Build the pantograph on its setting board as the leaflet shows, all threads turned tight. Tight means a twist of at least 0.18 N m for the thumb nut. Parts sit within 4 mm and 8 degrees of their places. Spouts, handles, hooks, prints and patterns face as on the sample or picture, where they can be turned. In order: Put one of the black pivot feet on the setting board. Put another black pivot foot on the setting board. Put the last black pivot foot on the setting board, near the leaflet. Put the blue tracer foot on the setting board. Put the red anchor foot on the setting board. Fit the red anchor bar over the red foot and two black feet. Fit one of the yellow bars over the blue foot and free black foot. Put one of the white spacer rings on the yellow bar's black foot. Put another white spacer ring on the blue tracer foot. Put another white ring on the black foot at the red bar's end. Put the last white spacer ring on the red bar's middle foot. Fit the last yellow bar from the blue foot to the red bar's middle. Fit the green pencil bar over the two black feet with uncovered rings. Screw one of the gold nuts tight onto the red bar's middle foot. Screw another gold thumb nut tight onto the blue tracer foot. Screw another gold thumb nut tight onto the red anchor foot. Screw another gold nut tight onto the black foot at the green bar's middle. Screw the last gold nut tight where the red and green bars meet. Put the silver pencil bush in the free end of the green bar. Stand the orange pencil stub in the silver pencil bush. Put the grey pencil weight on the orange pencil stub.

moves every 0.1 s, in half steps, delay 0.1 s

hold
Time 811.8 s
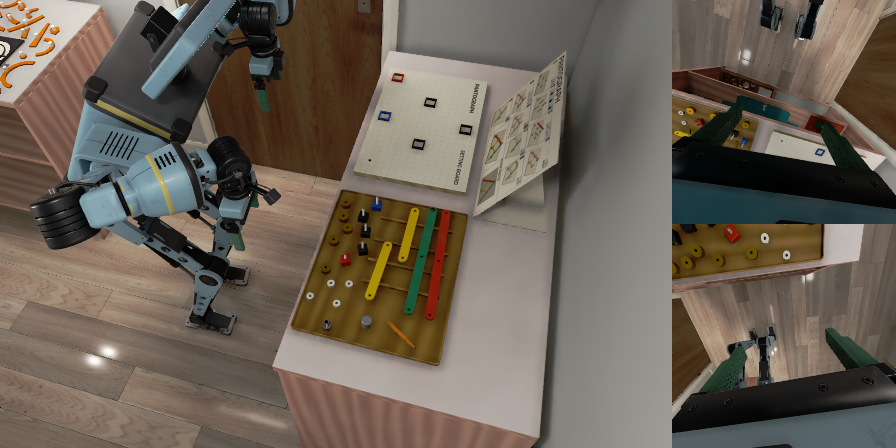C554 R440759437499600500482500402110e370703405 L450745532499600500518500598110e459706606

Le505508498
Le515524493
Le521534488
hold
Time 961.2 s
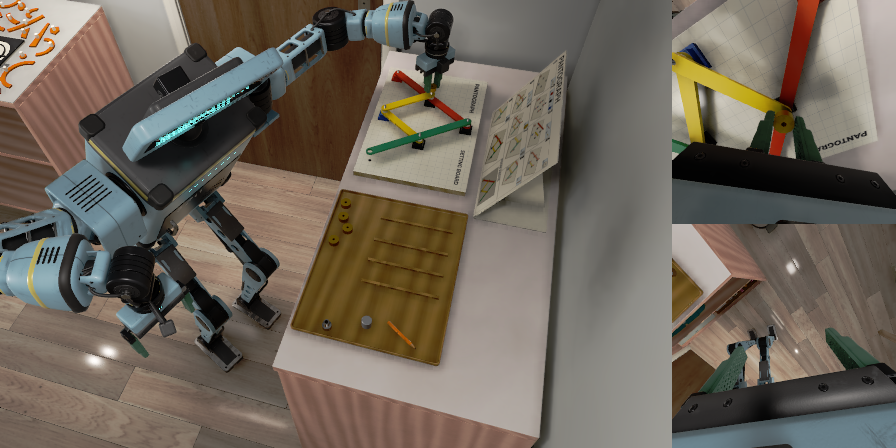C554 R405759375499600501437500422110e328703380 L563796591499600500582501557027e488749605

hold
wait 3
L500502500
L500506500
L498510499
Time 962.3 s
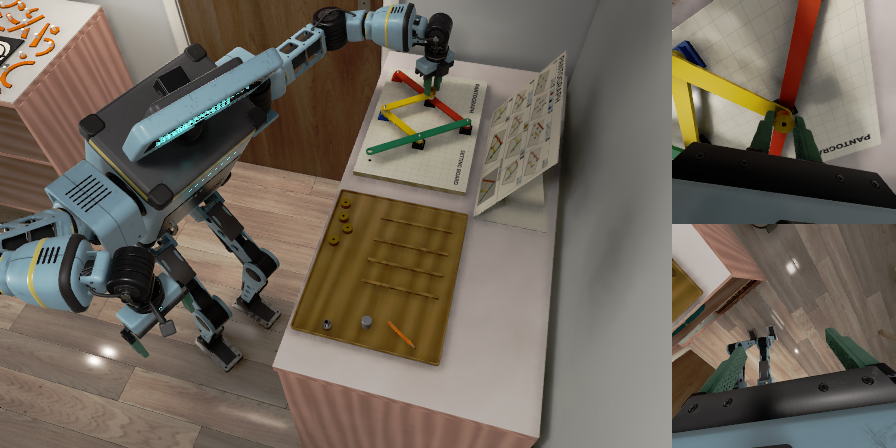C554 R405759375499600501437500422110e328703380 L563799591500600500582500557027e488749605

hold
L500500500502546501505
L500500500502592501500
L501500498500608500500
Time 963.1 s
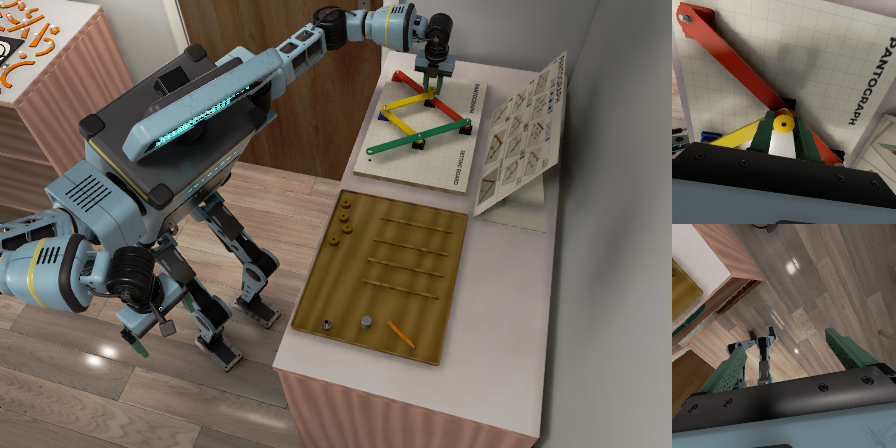C554 R405759375499600501437500422110e328703380 L563799591499600500591501458027e488749605

L500500500500610500500
L500500500500610500500
L498500499500610500500
L498500499500610500500
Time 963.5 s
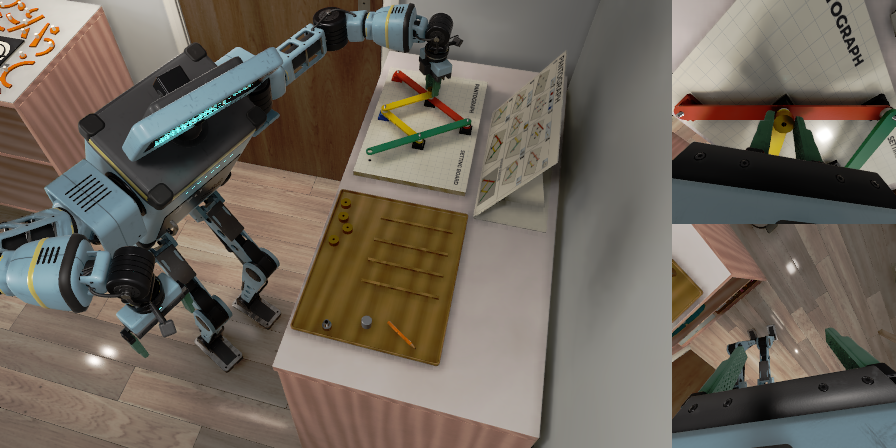C554 R405759375499600501437500422110e328702380 L563799591499600500530500405027e488749605

L500500500500610500500
L500500500500610500500
L500500500500610500500
L500500500500610500500
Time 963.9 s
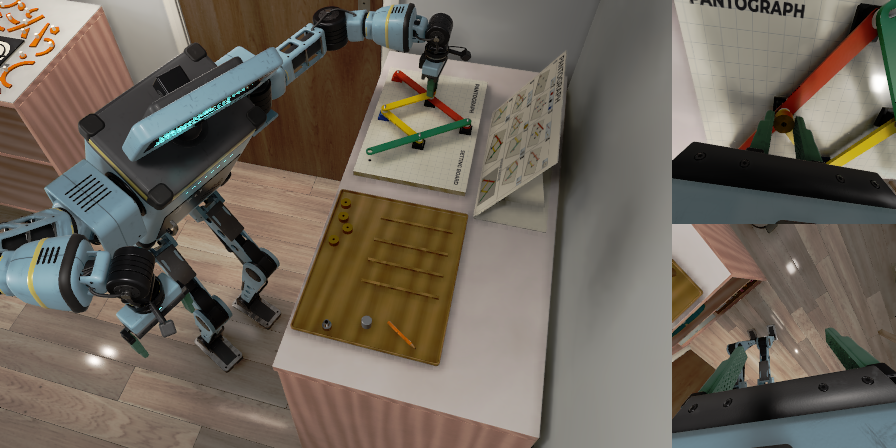C554 R405759375499600501437500422110e328702380 L563799591499600500451499413027e488749605

L500500500500610500500e499504502
L500500500500608500500
L500500500500610500500
L500500500500612500500
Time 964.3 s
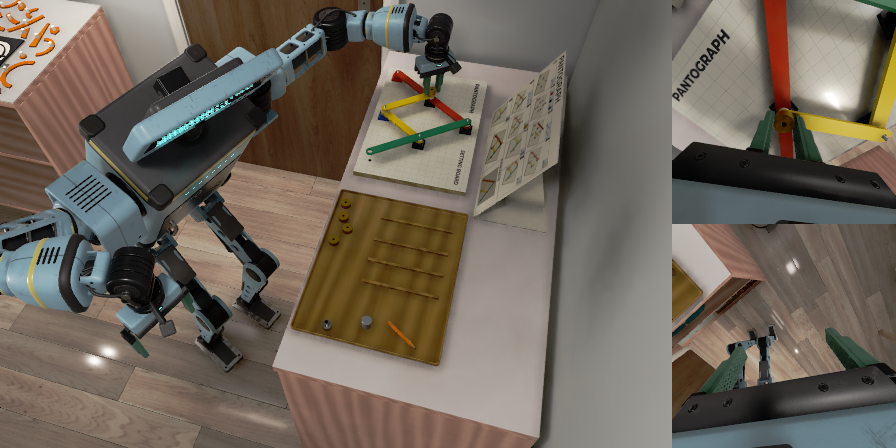C554 R405759375499600501437500422110e328703380 L563799591499600500403499477027e488749605

L500500500501610498500
L500500500500608500500
L500500500500610500500
Re501500498 L500500500500610500500e500506500
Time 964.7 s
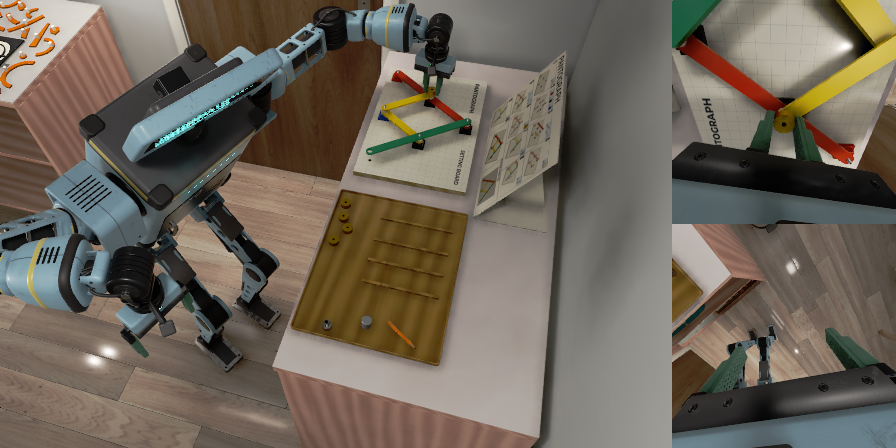C554 R405759375499600501437500422110e328703380 L563799591499600500417499556027e488749605

L500500500500610500500
L500500500500610500500
L500500500500602500500
L500500500500564500500
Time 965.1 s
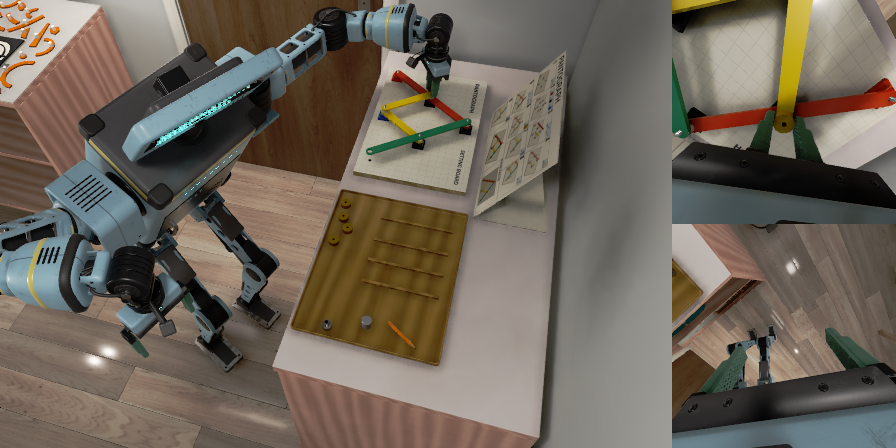C554 R405759375499600501437500422110e328703380 L563799591499600500484500599027e488749605

L500500500500522500500
L500500500500504500500
hold
L500500500500500500510
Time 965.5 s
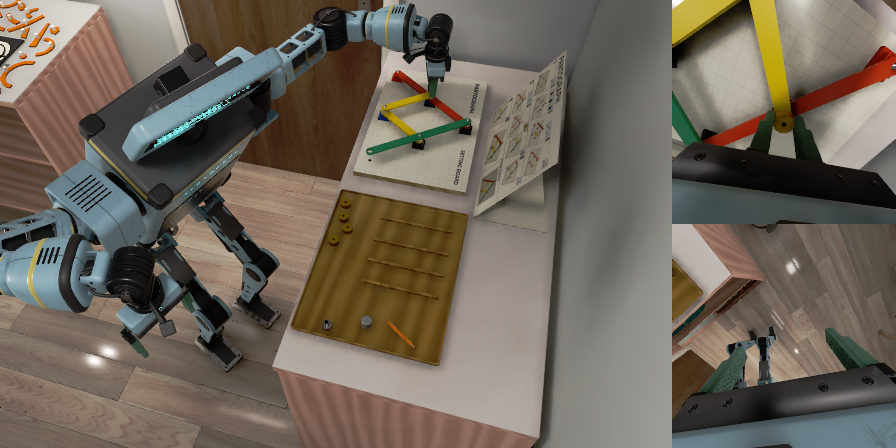C554 R405759375499600501437500422110e328703380 L563799591499600500504500600027e488749605

L500500500500496500508
L500500500500486500500
L500500500500450500500
L500500500500414500500
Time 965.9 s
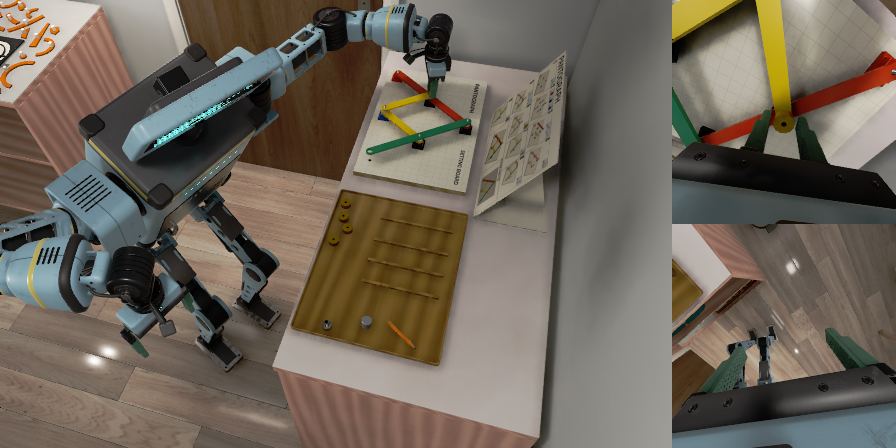C554 R405759375499600501437500422110e328703380 L563799591499600500494500600035e488749605

L500500500500396500500
L500500500500392500500
L500500500500394500500
Re498500499 L500500500500392500500e500506500
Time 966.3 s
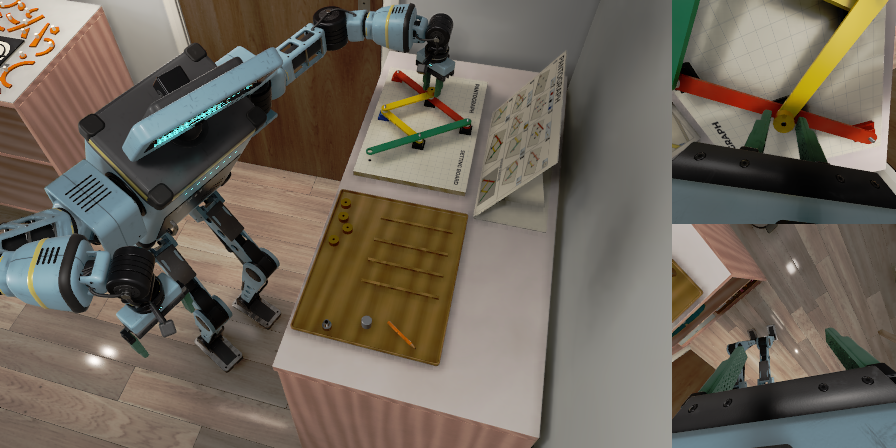C554 R405759375499600501437500422110e328703380 L563799591499600500427499568035e488749605

L500500500500392500500
L503500499500394500500
L500502500500394500500
L500500500501394498500
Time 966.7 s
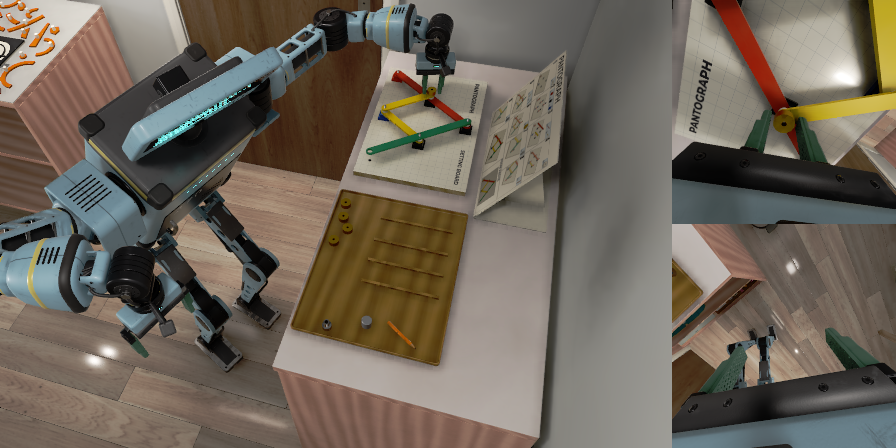C554 R405759375499600501437500422110e328703379 L563799591499600500400499494035e489749605

L500500500500394500500
L500500500500394500500
L500500500500394500500
L500500500500392500500
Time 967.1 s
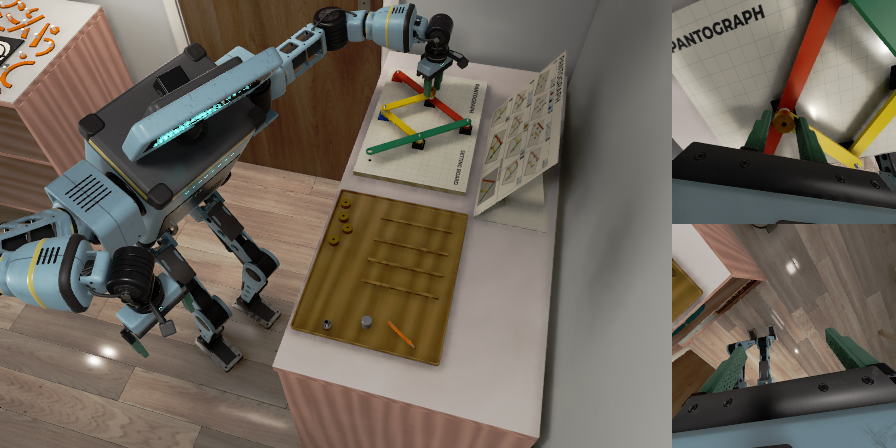C554 R405759375499600501437500422110e328703379 L563799591499600500435500424035e488749605

L500500500500392500500
L500500500500394500500e499506502
L500500500500392500500
L500498500500392500500
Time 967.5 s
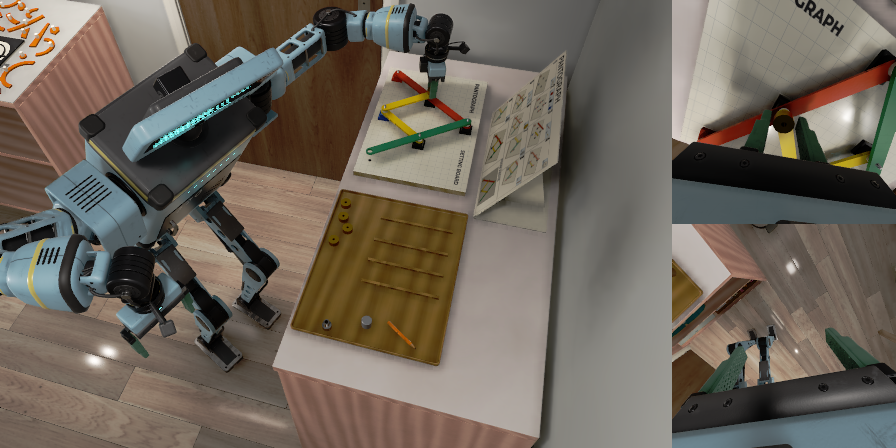C554 R405759375499600501437500422110e328703380 L563800591499600500510500400035e488749605

L500498500500394500500
L500500500500392500500
L500502500500394500500
L500500500500394500500
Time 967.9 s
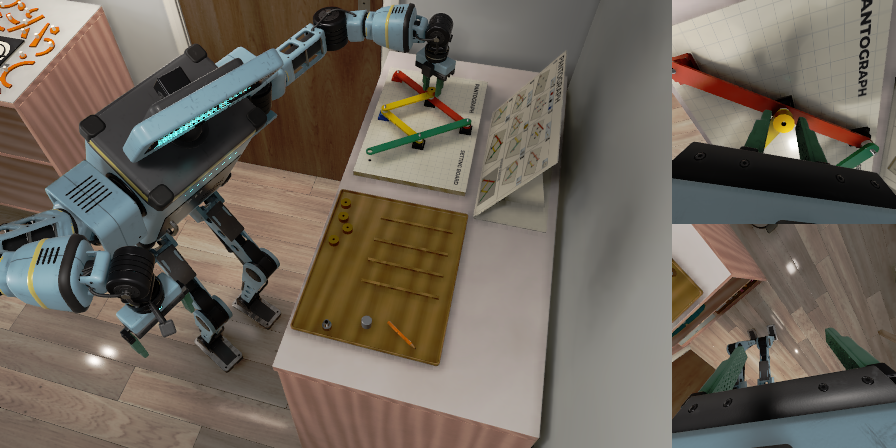C554 R405759375499600501437500422110e328703380 L563799591499600500579501438035e488749605

L500500500500392500500
L498500499500394500500
Re501500498 L500500500500394500500e500506500
L500500500500394500500
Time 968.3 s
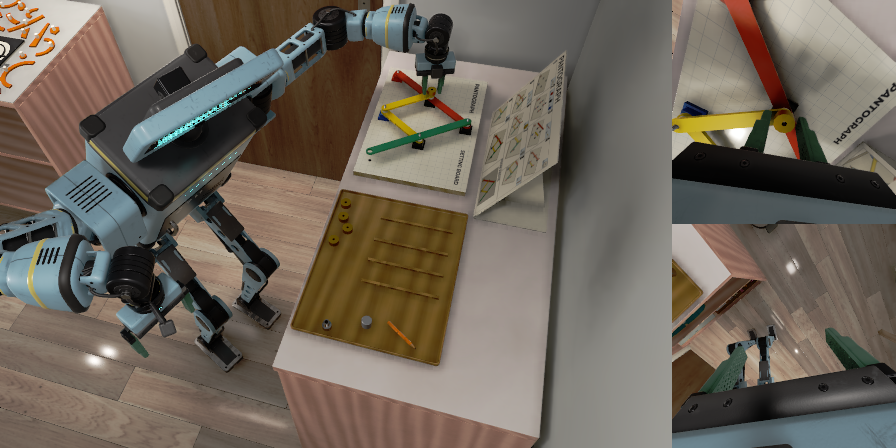C554 R405759375499600501437500422110e328703380 L563799591499600500599501513035e488749605

L500500500500392500500
L499502502499398502488
L500500500500426500500
L501500498500468500500
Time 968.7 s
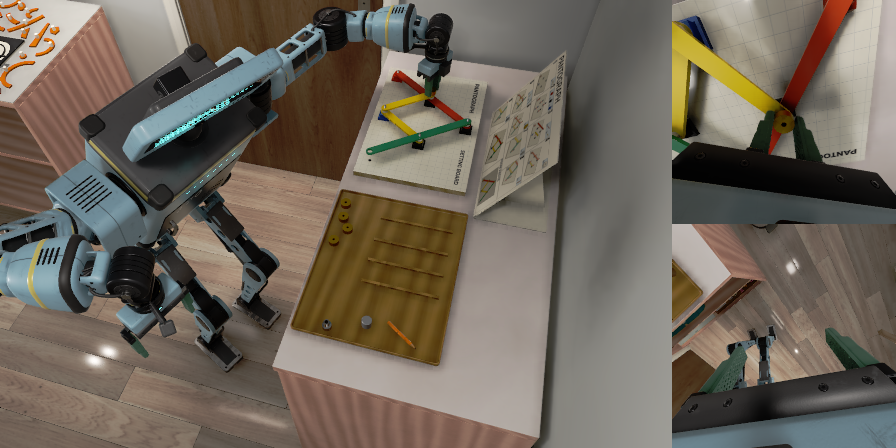C554 R405759375499600501437500422110e328703379 L563799591499600500562501578027e488749605

L500500500500530500500
L500500500500582500500
L500500500500606500500
L500500500500610500500
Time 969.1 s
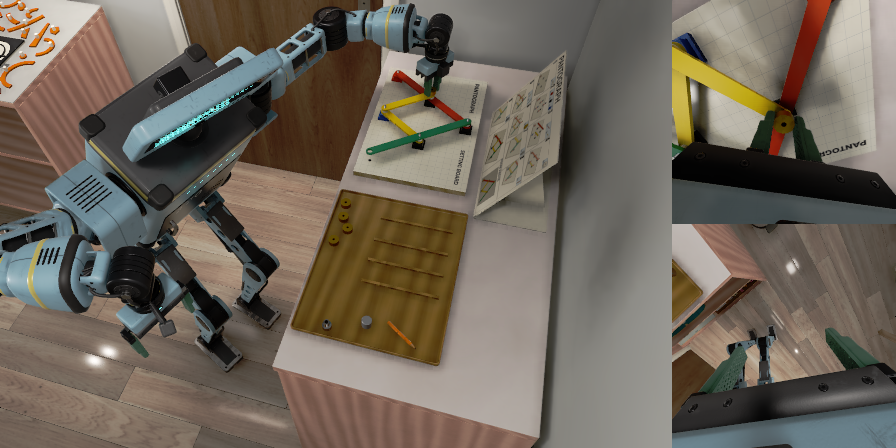C554 R405759375499600501437500422110e328703379 L563799591499600500584501555027e488749605

L500500500500610500500
Re501500498 L500500500500610500500e500506500
L500500500500610500500
L501500498500610500500
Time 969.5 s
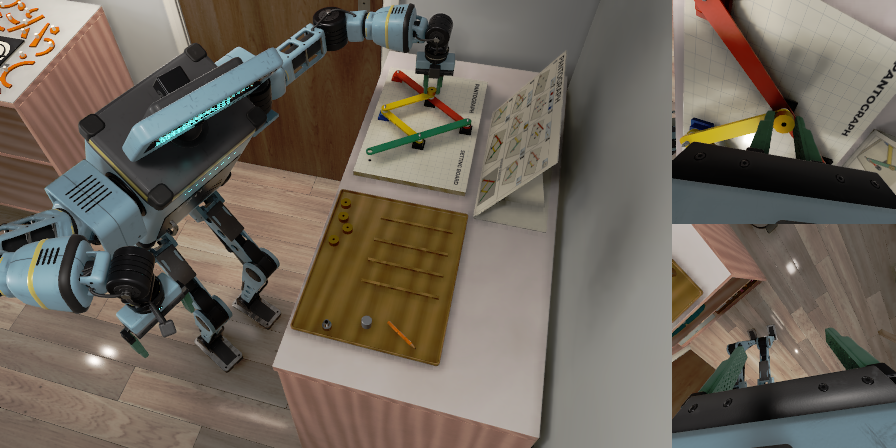C554 R405759375499600501437500422110e328703379 L563799591499600500597501475027e488749605

L500500500500610500500
L500500500500610500500
L500500500500608500500
L498500499500608500500
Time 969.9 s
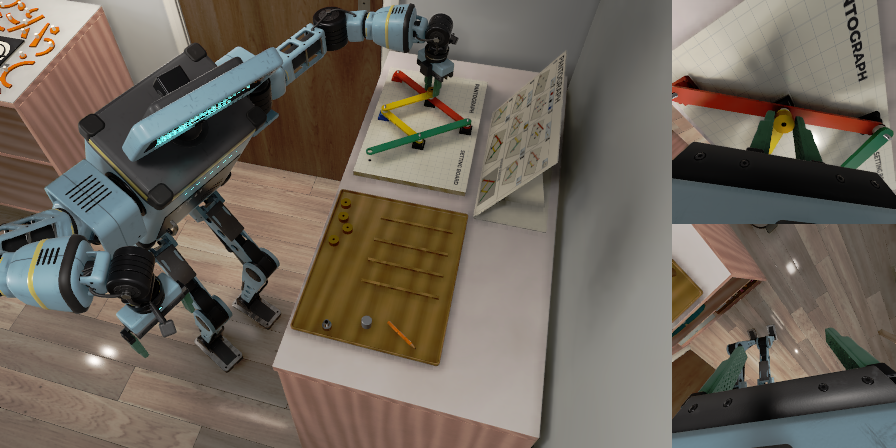C554 R405759375499600501437500422110e328703379 L563799591499600500548501412027e488749605

L498500499500610500500
L500500500499610502500
L500500500499610502500e503506499
Re501496503 L498500499500610500500
